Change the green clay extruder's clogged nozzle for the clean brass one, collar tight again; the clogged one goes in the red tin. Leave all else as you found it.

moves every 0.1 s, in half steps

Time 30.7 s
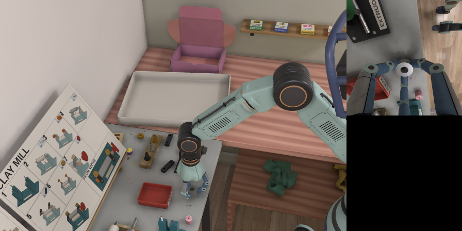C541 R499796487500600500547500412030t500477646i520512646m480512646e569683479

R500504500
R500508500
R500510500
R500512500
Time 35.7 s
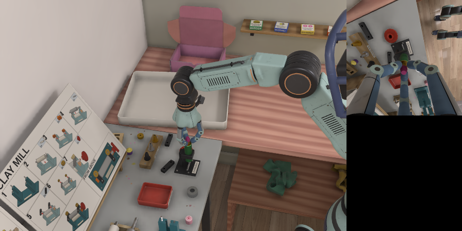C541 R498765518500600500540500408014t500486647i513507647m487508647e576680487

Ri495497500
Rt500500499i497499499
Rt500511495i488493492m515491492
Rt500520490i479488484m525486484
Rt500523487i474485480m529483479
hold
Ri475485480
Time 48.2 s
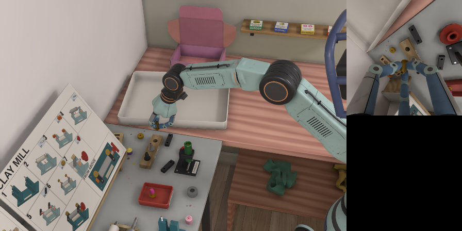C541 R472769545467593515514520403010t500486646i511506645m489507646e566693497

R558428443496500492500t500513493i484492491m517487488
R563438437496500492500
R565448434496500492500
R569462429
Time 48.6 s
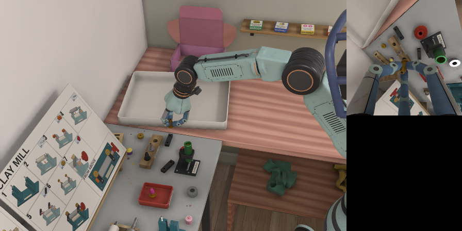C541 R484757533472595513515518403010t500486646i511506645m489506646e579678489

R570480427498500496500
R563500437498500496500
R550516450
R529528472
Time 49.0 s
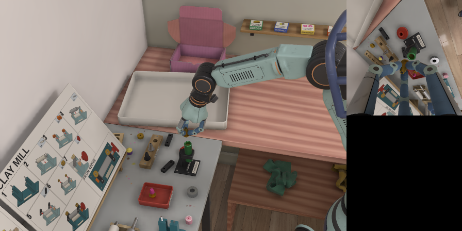C541 R498757518473596512515517403010t500486646i511506645m489506646e591669481

R511530488
R502522497
R501512498
hold
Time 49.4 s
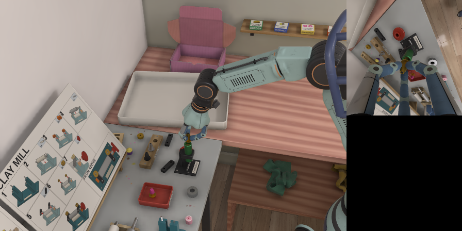C541 R499761517474596512515516403010t500486646i511506645m489506646e591669481

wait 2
R498502499
R498506499
R498510499t500514493i485493491m517486488
R500512500
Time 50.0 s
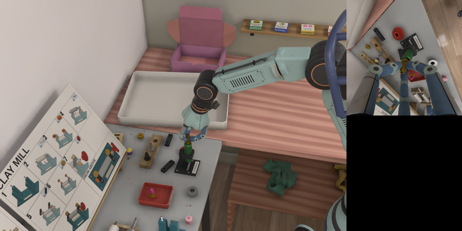C541 R498762517474596512515516403010t500486646i511506645m489506646e591669481

R500512500
R500512500
R500510500
R500510500
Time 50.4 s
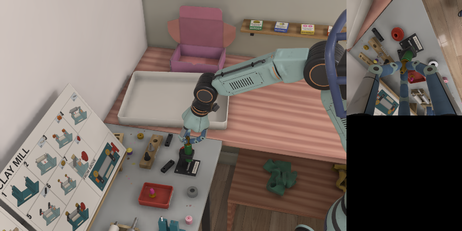C541 R498764517474596512515516403010t500486646i511506645m489506646e590670482

R500512500
R501512498
R500500500
R500498500i487494493
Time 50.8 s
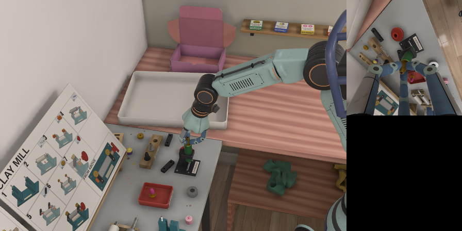C541 R498765517473596512515517403010t500486646i510506645m489506646e590670482

hold
hold
hold
hold
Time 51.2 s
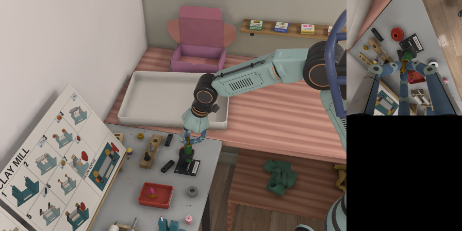C541 R498765517474596512515516403010t500486646i510506645m489506646e590670482

Rt500509495i491496495m512491493
Rt500502499i498499499m503498499
Rt500498500i501501500m499501500
Rt500497500i503502500m497502500
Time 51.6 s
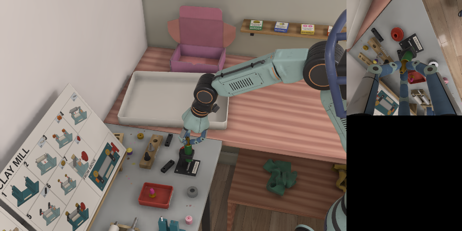C541 R498765517474596512515516403012t500484646i511506646m488506647e590670482

Rt500494500i506504500m493504499
Rt500490500i509506500m490506499
Rt500494501i508504501m493505500
Ri505503501
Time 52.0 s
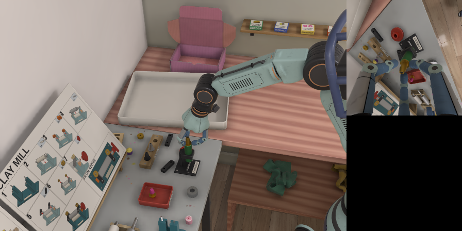C541 R498765517474596512515516403028t500476646i518510645m481511646e590670482

R500496500m499501501
R500480500
R500460497500498497500
R501440488499494494500
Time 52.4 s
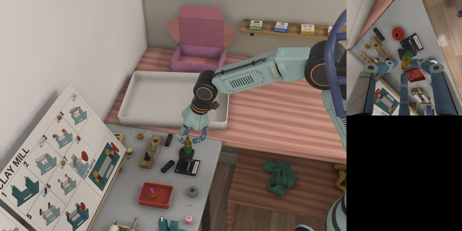C541 R498761517474596512516516403033t500476647i521512646m478513647e591669481

R502436471498490489500t500492500i507504500m493504500
R503460437498486486500t500491500i508505500m492504500
R502490408498482483500
R502514398494480481500
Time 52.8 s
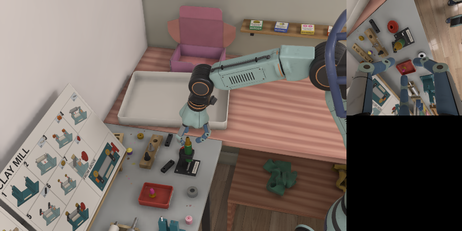C541 R499752504483598508527513405048t500467647i527516646m472516647e591668478

R502532408494480481500
R500560430495480484500
R501584453494482485500
R498596479494486488500
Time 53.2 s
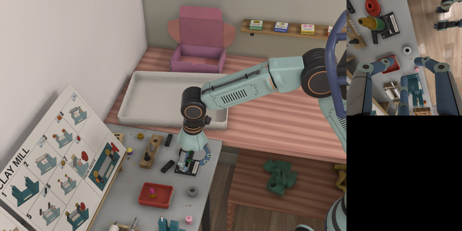C541 R499764488495600503542505409051t500467647i529517646m471517647e584672476

R499600494494490491500
R500596500496494495500
R500580500498496499500
R500558500
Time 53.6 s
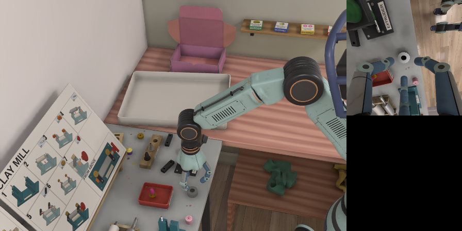C541 R499785487500600500547500412051t500467647i529517646m471517647e574678478

R500534500500500500500
R500518500
R500506500
R500502500
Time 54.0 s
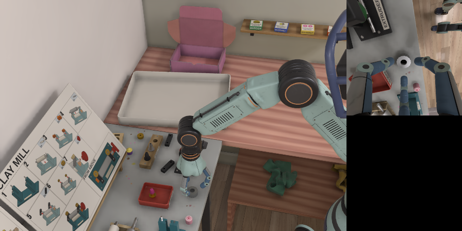C541 R499790487500600500547500412051t500467647i529517646m471517647e572680478

hold
hold
R500516500
R500530500
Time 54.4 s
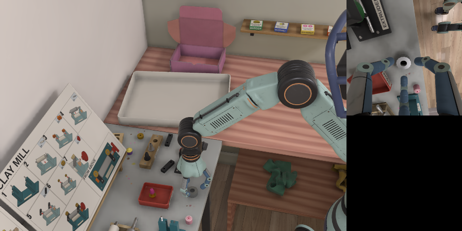C541 R499792487500600500547500412051t500467647i529517646m471517647e572681478

R498536499
R498532499
R500520500
hold
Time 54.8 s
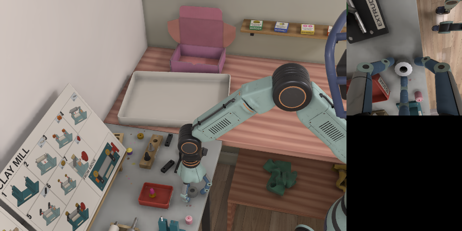C541 R499798487500600500547500412051t500467647i529517646m471517647e569683478

hold
Rt500506500i496498500m505498500
hold
Rt500506500i496497500m505497500
Rt500506500i496497500m505497500
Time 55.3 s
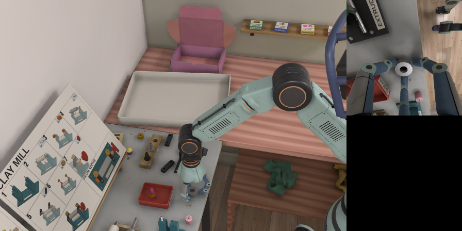C541 R499798487500600500547500412040t500473647i525515646m475514647e569683478

Rt500506500i496497500m505497500
Rt500506500i496498500m505497500
Rt500501499i499499500m501499499
Rt500513494i485491493m516490492
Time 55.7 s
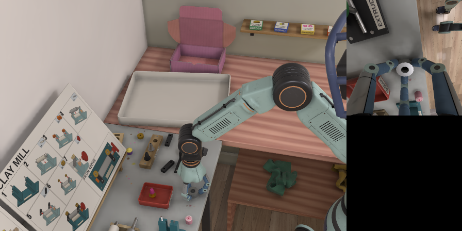C541 R499798487500600500547500412035t500476647i523513647m478513647e569683478

Rt500525486i470483481m531482480
Rt500533480i461478470m539477469
hold
Rm537477470
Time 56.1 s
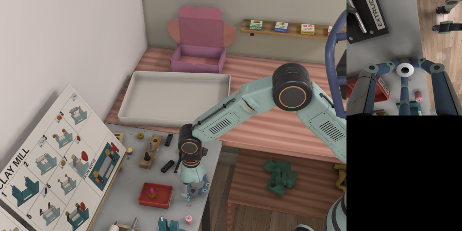C541 R499798487500600500547500412030t500479646i522512646m480513646e569683478

hold
hold
R500484500
R500464500500498500500
R500440500500494500500
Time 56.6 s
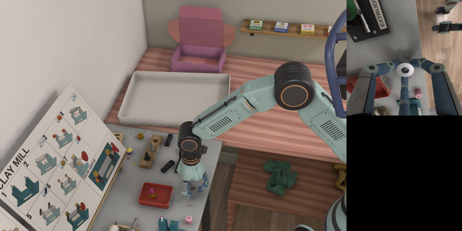C541 R499794487500600500548500412030t500479645i522512646m480513646e571682478

R500420500500490500500
R501406498500486500500
R502402501500484500500
R501400506500482500500
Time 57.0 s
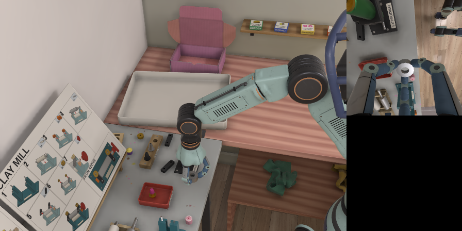C541 R499777487499600500555501416030t500479645i522512646m480513646e578675477

R499402512500480497500
R497414533500478497500
R494430561500476500500
R493456582500478500500
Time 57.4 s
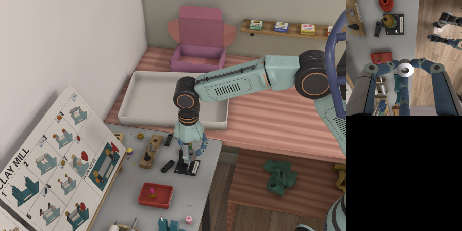C541 R499757492500600500568500426030t500479645i522512646m480513646e582673478

R492480594500480500500
R490498596500482500500
R493508585501482498500
R496526555503480500500
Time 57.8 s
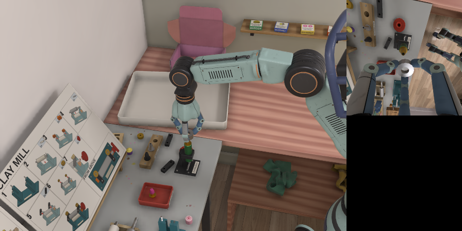C541 R497754514500600499579499439030t500479645i522512646m480513646e578678485

R498542523502482501500t500530482i462480471m536476470
R500546507502486501500
R499542502500490500500
R500536500
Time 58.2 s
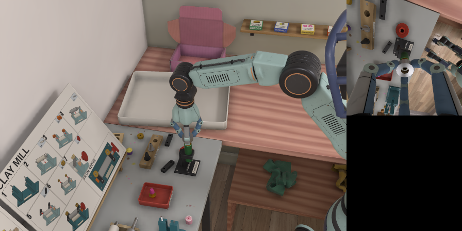C541 R497763518500600500586500449030t500479645i521513645m479512646e576680487

R500528500
R501522498
R498518499
R498510499
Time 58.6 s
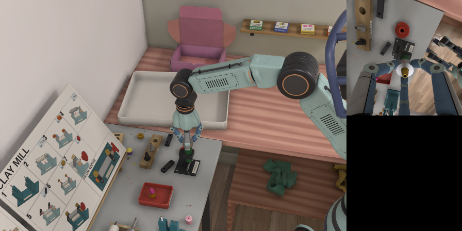C541 R497768518500600500586500449030t500479645i521513645m479512646e575681488

hold
R501502498
hold
R500502500500508500500
R500502500500546500500
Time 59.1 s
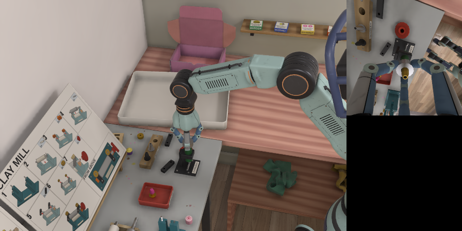C541 R497769518500600500585500448030t500478645i521512645m480512646e575681488

R501502498500588500500
R501502498500606500500
R501502498500610500500
R500502497500610500500
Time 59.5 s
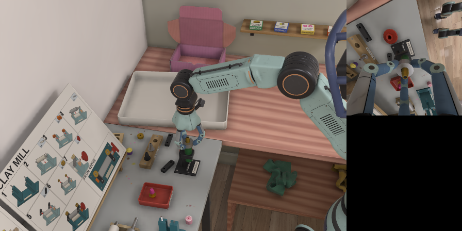C541 R497769518500600500527500404030t500478646i521512645m480512646e575681487

R500502497500610500500
R498502499500610500500
R498502499498610499500
R498502499499612502500
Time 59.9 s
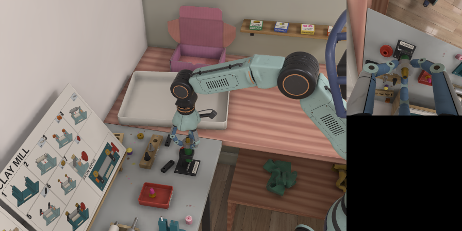C541 R498769518500600500446500416030t500478646i521512645m480512646e575681488

R498502499499610502500
R498502499500610500500
R497502498500610500500
R496502499499610502500
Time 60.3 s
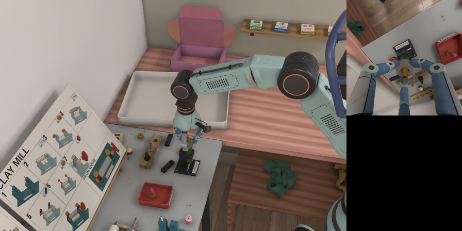C541 R498769518500600500404500473030t500478646i521512645m480512646e575680487

R497502500499610502500
R497502500499610502500
R497502500500610500500
R497502500500610500500
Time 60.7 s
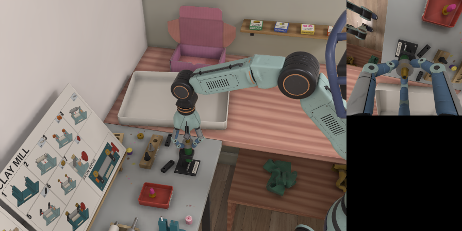C541 R498769517500600500421500562030t500478646i521512645m480512646e575680487

R498502503499610502500
R498502503499610502500
R499502502500610500500
R499502502500610500500
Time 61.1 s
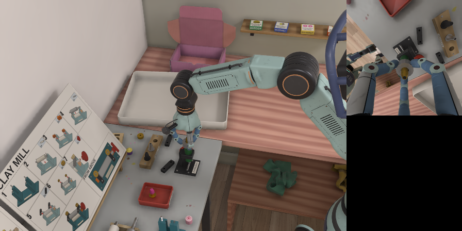C541 R497769517500600500494500600030t500478646i521512645m480512646e575681487

R500502503502610501500
R500502503502612501500
R500502503500608500500
R502502504499612502500
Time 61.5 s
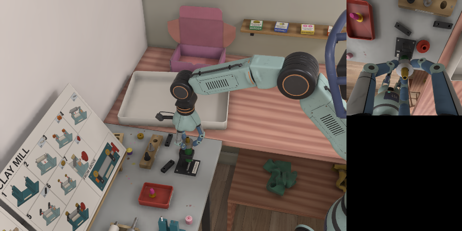C541 R497769517500600500562500579030t500478646i521512645m480512646e575681487

R502502504500612500500
R503502502500612500500
R503504502500602500500t500524488i470484481m530482480
R503504502500572500500t500509496i489494495m511493495
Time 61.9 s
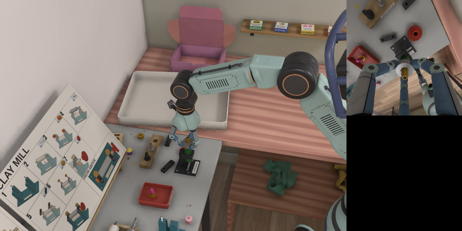C541 R497769517500600500600500507030t500478646i521512645m480511646e575680487

R503502502500534500500t500499500i501500500m499500500
R502504501501506498500t500497500i502502500m498501500
R502504501501484498500t500496500i504503500m497502500
R502502501500444500500t500492500i507505501m494504500
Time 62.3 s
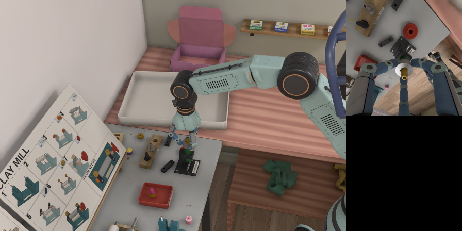C541 R497769518500600500599500486036t500475646i523513645m477512646e575681487

R502500501500406500500t500492500m493505500
R500500500500392500500t500495500i503502501m496503500
R500500500500390500500
R500500500500390500500
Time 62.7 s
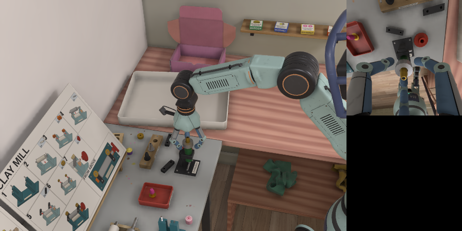C541 R498769518500600500580500560050t500467646i529516646m471516646e575681488

R500500500500390500500
R500500500502390501500
R500500500502392501500
R500500500501392498500
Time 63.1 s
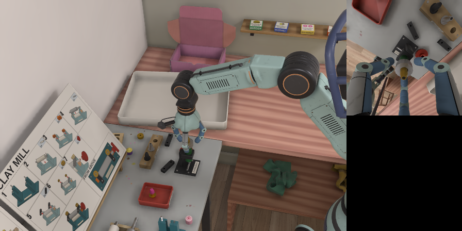C541 R498769518499600500509500600050t500467646i528516646m471516646e575680487

R500500500501390498500
R500500500500390500500
R500500500500388500500
R500500500500392500500
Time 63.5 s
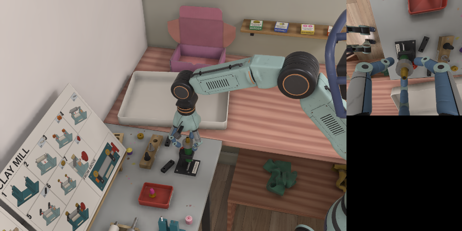C541 R498769518500600500431500573050t500467646i528516646m471516646e575680487

R500500500500392500500
R500500500501390498500
R500500500501390498500
R500500500500392500500
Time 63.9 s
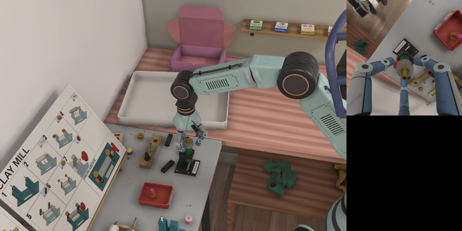C541 R498769518500600500400500498050t500467646i528516646m471516646e575681487

R500500500500390500500
R500500500500390500500
R498500499500390500500
R500500500502392501500
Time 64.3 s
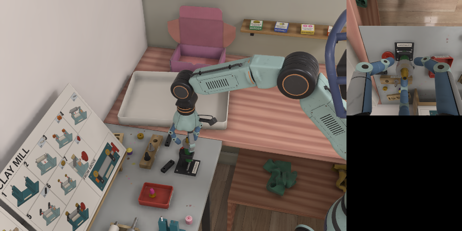C541 R498769518500600500427500432050t500467646i528516646m471516646e575681488

R500500500502390501500
R500500500501388498500
R500500500501388498500
R500500500500390500500
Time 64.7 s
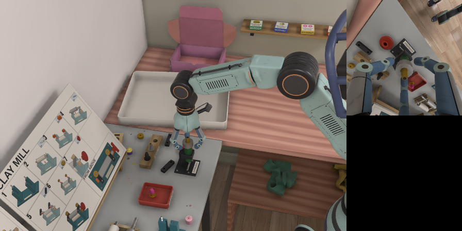C541 R498769518500600500512500401050t500467646i528516646m471516646e575681488

R500498500500390500500t500504500i496498500m504498500
R500498500500390500500
R500500500500396500500i496498500
R500502500502438501500t500504500i496498500m503498500
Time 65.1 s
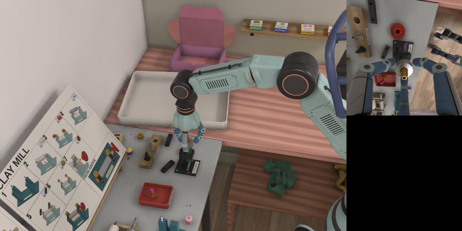C541 R498769518500600500581499441042t500470646i525515646m474515646e575681488

R500500500502480501500i496498500m503498500
Rt500504500i496497500m503498500
Rt500504500i496497500m503498500
R500500500500508500500t500501501i500499500m499500501
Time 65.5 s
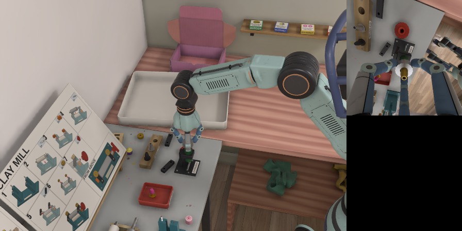C541 R498769518500600500586500449036t500474646i522513647m477513646e575680487

R500500500500546500500t500511496i485491493m515492494
R500502500500588500500t500523489i470483481m529483482
R500502500500606500500t500531481i461479469m538478470
R500500500499610502500
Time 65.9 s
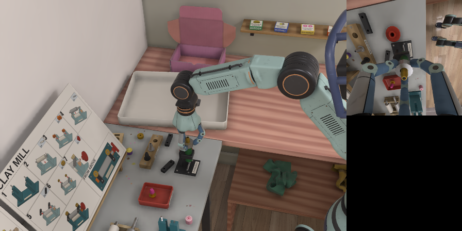C541 R498769518500600501546500411031t500477646i520511646m479513645e575680487

R500498500499610502500m536478472
R500498500498608499500m535477473
R500498500498610499500t500528484i462481471
R500498500500610500500
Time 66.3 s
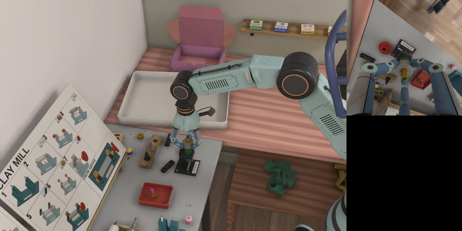C541 R498769518501600500465500406030t500477645i520511646m480513645e575681488

R500498500502610501500
R500498500499608502500
R499498502499610502500
R499498502500610500500
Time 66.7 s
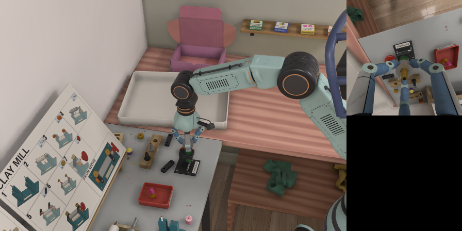C541 R498770517500600500412500453030t500477645i520511646m480513645e575681488

R499498502500610500500
R500498503500610500500
R500498503500610500500i461481470
R500498503500610500500
